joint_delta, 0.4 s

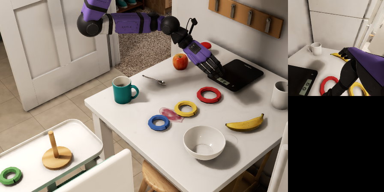R joints 10 -33 123 46 -39 41, 246 -205 164, 52 -6 -85, 2 -100 9, 93, tips 14 -23 115, 21 117 111, 4 118 115, -13 118 111, -29 113 89. Torso joints 559. Base. Camera -568 -1196 1001, 36 70 -62, 88 -47 -3

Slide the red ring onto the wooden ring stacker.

Rt501500500i500500500m500500500r500500500l501500499 B514502495
